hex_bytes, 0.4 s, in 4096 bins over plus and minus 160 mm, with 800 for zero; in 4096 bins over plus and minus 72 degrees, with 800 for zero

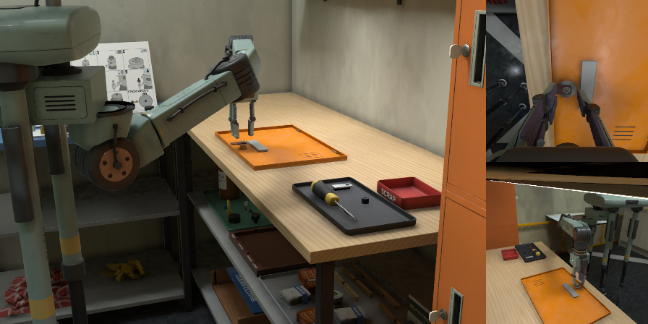R -9 420 1733, 0 100 0, 95 0 31, 36. Base. Camera 482, -1 29 96, 100 2 0

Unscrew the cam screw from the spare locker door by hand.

7FF8008BE7FF800844E1E800800800
